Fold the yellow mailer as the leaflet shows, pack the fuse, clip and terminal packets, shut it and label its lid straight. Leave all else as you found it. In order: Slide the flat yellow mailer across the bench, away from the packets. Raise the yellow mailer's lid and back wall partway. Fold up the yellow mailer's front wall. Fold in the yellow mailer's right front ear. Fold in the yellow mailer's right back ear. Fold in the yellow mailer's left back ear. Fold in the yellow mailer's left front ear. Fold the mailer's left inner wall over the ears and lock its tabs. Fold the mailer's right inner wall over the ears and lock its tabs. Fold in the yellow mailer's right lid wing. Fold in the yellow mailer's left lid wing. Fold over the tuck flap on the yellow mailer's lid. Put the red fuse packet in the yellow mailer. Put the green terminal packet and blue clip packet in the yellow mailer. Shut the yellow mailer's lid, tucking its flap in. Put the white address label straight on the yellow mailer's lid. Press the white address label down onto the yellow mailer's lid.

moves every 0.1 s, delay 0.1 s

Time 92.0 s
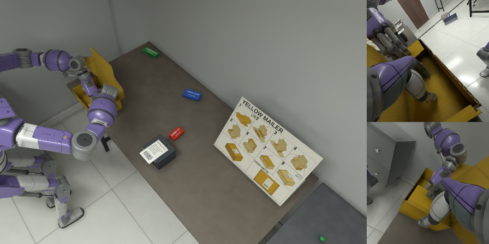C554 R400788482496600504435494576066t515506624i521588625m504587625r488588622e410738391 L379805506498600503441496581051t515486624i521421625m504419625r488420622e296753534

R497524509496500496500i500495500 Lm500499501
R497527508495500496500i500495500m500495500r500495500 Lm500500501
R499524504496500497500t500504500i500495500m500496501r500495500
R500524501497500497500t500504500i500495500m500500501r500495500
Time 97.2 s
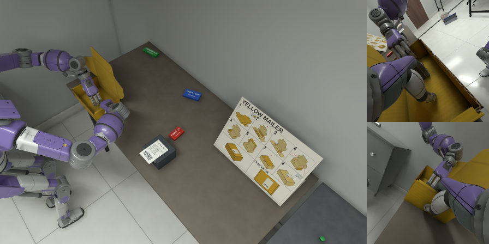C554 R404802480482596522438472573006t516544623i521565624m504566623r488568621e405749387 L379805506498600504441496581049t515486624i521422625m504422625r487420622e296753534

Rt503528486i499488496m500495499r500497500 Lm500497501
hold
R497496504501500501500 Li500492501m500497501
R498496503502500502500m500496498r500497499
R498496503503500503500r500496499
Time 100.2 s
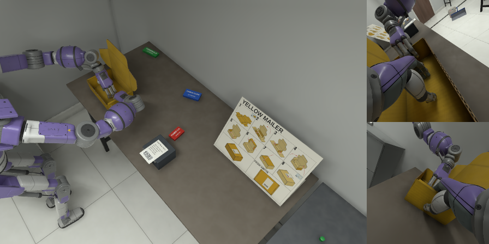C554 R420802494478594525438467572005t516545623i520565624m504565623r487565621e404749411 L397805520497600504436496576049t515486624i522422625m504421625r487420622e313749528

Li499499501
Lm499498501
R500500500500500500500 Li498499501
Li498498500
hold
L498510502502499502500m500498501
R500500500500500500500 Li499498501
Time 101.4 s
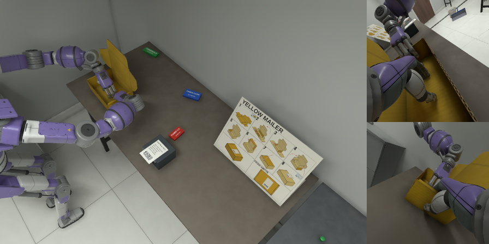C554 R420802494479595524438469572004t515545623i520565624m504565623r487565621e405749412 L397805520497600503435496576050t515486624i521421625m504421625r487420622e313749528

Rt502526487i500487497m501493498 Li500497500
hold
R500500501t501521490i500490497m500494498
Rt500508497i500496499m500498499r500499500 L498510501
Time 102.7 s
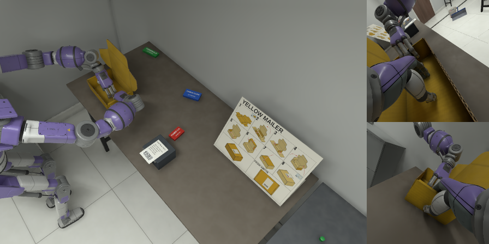C554 R420802494479595524438469572013t515541623i521569625m504569624r487569621e405749412 L397805520497600503435496576050t515486624i521421625m504420625r487420622e313749528

R499490502498501498500t500489501r500497501 Li500496501
R498478504494502495500i500498501m500498501
R496473505490502492500i500497501m500498501 Lm499498501
R496476505489502491500t500498500 Li499495500
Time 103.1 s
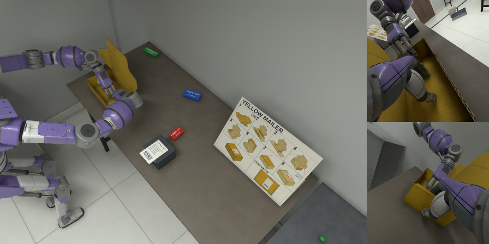C554 R419798495483596520438474574021t515531624i521568625m504567625r487566622e406746409 L397805520498600504435496576050t515486624i521422626m504421626r487420622e313749528

R496477506489501491500
R497477505489501491500r500501500
R500482497492501494500t500499500 Li500495500
R504488487495501497500
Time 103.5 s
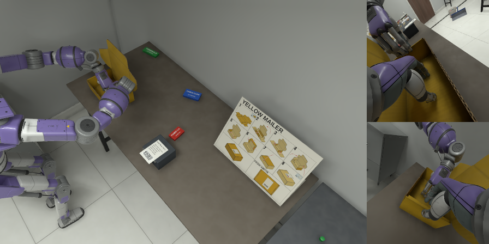C554 R418787496497600504437495578021t515529624i521565626m504565625r487565622e409738410 L397805520497600503435496576050t515486624i521421626m504420625r487420622e313749528

R505499488e503494490
R503508495 Lm500499501
R501513501
R501513501
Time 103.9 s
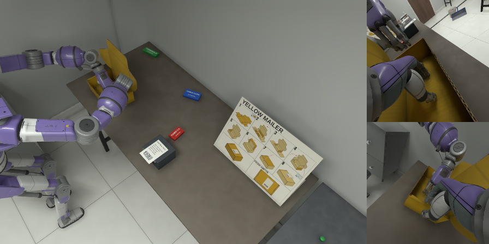C554 R419786492500600500438500579022t515528624i521565626m504565625r487566622e411735407 L397805520497600504435496576050t515486624i521421625m504420625r487420622e313749528

R501510500
Rm500503502 Lm500500501
hold
Rm500504503
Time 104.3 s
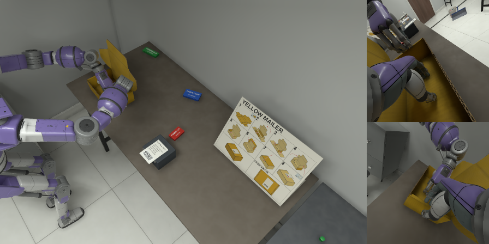C554 R418787493499600501438499579020t515528624i521565626m504563623r487566622e410736407 L397805520498600504435496576051t515486624i521421625m504420625r487420622e313749528

Rm500505503
Ri501501500m500505504
R502506499t500497500i501504499m500509504r501502500 Lm500501501
R503495497499501500500t500492500i501511499m499516504r501508500 Li501495501
R504482495499503500500t500487500i500516499m499524503r500512500
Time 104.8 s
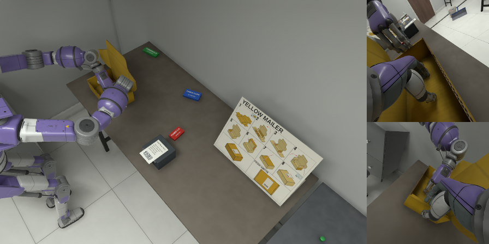C554 R419787492499600501438499579023t515527624i522567625m504564624r487567622e410736407 L397805520498600504435496576050t515486624i521421625m504420625r487420622e313749528

R504479493501509501500i499511501m499521501r500511500
R504485491503515501500m500504499
R503492490503517502500t500497500m500495498 Li500495500m499500500
R503493490503518502500i500499500
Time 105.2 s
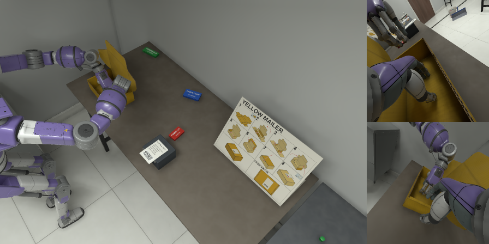C554 R420780489499600504451497587052t515515624i521580626m504585626r488579622e411734400 L397805520498600503435496576050t515486624i521421626m504420626r487420622e313749528

R503494491503518502500e501494473
R504493491503518501500
R505493491503517501500 Lm499501501
R506493492503518501500 Li500495501
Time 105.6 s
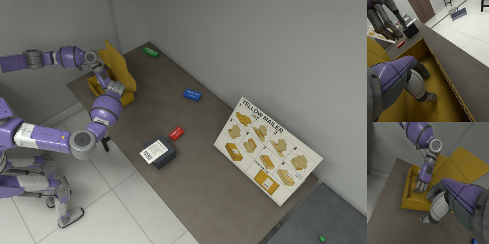C554 R421777485499600508476492597050t515514624i521579626m504580625r488579622e412732389 L397805520497600503435496576050t515486624i521421625m504420625r487420622e313749528

R510493493503518501500
R514493494503518501500 Li500494501
R517492495502518500500
R518492496502518500500
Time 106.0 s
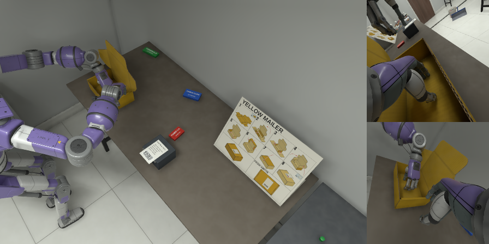C554 R425774482500599512499488599050t515514624i521579626m504580625r488579622e411730380 L397805520497600503435496576050t515486624i521421625m504421625r487420622e313749528

R518492496502518500500
R517493495502518500500
R517493495502519499500
R518493496502518500500 Lm501500500
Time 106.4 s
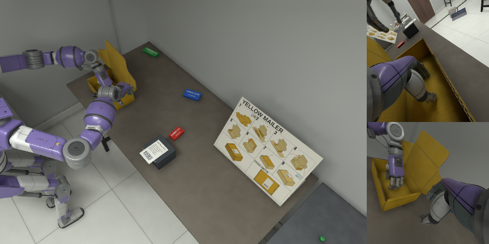C554 R433770480504599515528484595050t515514624i521579626m504580625r488579622e410729377 L397805520497600503435496576050t515486624i521421626m503421625r487420622e313749528

R520495504501518500500e502497507
R525498514501518500500
R529501526500518500500 Li500494500
R529503533500518500500
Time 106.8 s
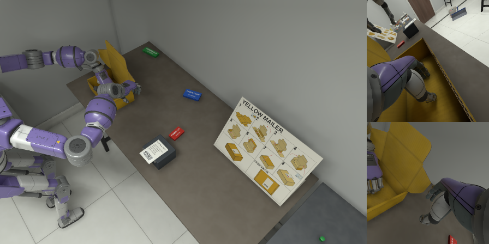C554 R442768483508598515552483584050t515514624i521579626m504580625r488579622e411728380 L397805520497600503435496576050t515486624i521421626m504421625r487420622e313749528

R513505537500514499500
R493507535500508499500
R475507517500503500500e500504514
R467505498500501500500 Lm499501501
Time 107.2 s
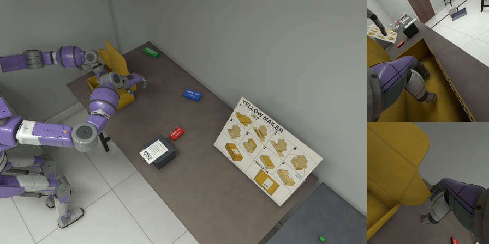C554 R444770496511598513565483574050t515514624i521579626m504580625r488579622e412731396 L397805520497600503435496576051t515486624i521420625m504420625r487420622e313749528

R463504487501502498500
R463505488503502497500 Li499494501
R465507496506504494500
R470505507508506492500
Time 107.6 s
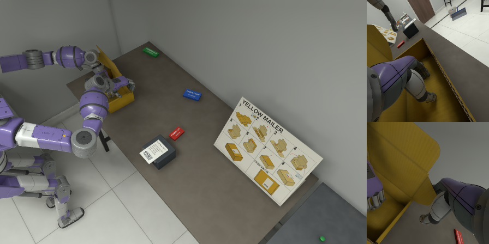C554 R430771492515597516567478571052t515514624i520583626m504580625r488579622e412734392 L397805520497600504435496576050t515486624i521421625m504421625r487420622e313749528

R475504517509508491500i501495499 Lm500500501
R481502524509509490500e494518528
R484501531509509488500e492518537 Lm500499500
R489500535508509488500i502499500e490517541
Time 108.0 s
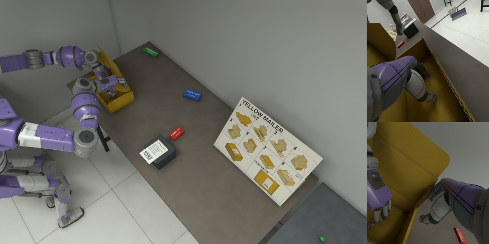C554 R421772499531591526571459557049t515514624i520578625m504580625r488579622e409741397 L397805520497600504435496576050t515486624i521421626m504421625r487420622e313749528

R496503537506508490500e488515542
R504505537505507493500i502500501e488510539
R510506533503504494500i502502501
R512506525502501496500
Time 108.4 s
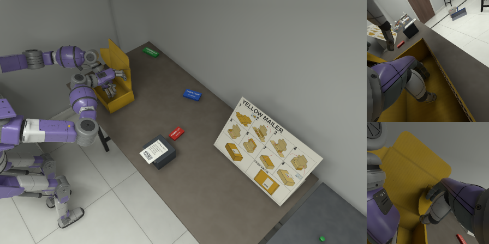C554 R421773514546584530571445544048t515514624i521576625m504580625r488579622e405747414 L397805520497600503435496576050t515486624i521421625m504421625r487420622e313749528

R509504514501500498500i501503500
R504503506i500504500 Li500494500
hold
Ri500505501
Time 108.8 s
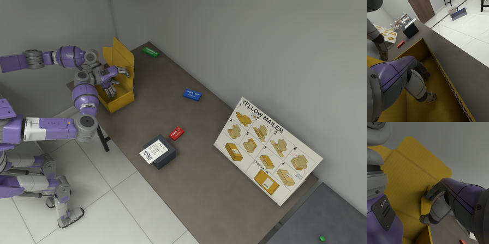C554 R423774518548582531570443543049t515514624i522576625m503580625r488579622e403748419 L397805520497600503435496576051t515486624i521421625m504421625r487420622e313749528

R500501500i500505501 Lm501500501
R490500494499498501500i500506501
R479499487499497502500
R472498483498496503500e503500488 Li500494501
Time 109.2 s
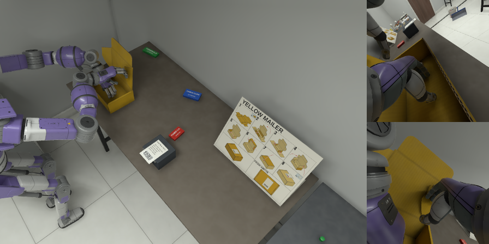C554 R421773518548582531569443544050t515514624i521579626m503580625r488579622e403749418 L397805520497600503435496576050t515486624i521421625m504421625r487420622e313749528

R470497481497494503500e505498486
R471497479497491503500e507497480
R473498477496488504500i500498499e508496474 L497508501m500500501
R483499481495486505500i500497499e509491473 L496494504502501502500
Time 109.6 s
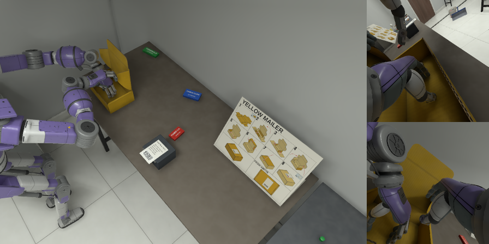C554 R407772509541585533566447553052t515514624i521583626m503580625r488579622e405749412 L397805520497600503435496576051t515486624i521420626m504420625r487420622e313749528

R493502487494485505500 L494477507502502502500
R498504491493485505500 L494462511501502501500i500501500
R498503491493486505500 L492458513501502501500i500505499m500500499
R499503491494486506500 L489461515
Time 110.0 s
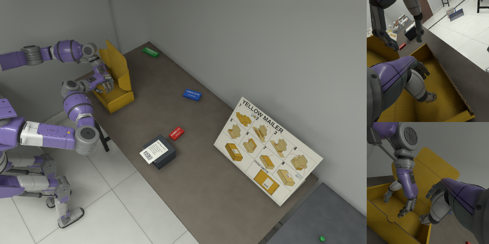C554 R403773503527590533556457571050t515514624i521580625m503580625r488579622e408744402 L394794524496600505437493578053t515486624i521416626m504420626r487420622e312746531

R500503492494486506500 L487463516500500500500
R500504497493485503500 L485475515499495499500i500501500
R500506502493484501500 L485487514498490498500i500501500
R501506505493484501500 L484495512497487497500e471502512
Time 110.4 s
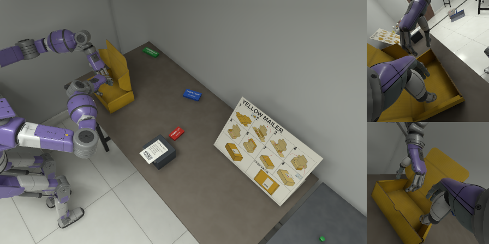C554 R403774500516594529544467584050t515514624i521580625m503580625r488579622e410739395 L390782530497600505436494576051t515486624i521420625m504420625r487420622e307740536

R501506506492483501500e505482504 L484496512497486496500
R500506506492483500500e505482506 L484496512497486497500
R500506505493484500500e504484507 L484495512498486497500
R501507505493484501500 L484496511498486497500
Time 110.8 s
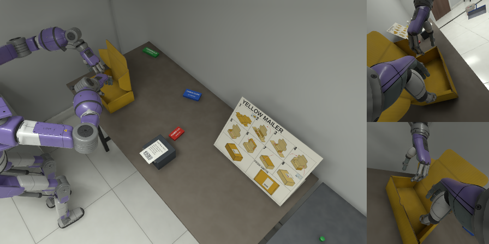C554 R402777503509597520519478596050t515514624i521580625m503580625r488579622e412732396 L382779535501600501420500560050t515486624i521421625m504420625r487420622e294741541

R501506505493483501500 L484495511498486496500
R500506506493483500500 L485496511497486497500
R500506506493483500500 L484496512497486497500
R500506505492484500500 L485495512498486497500
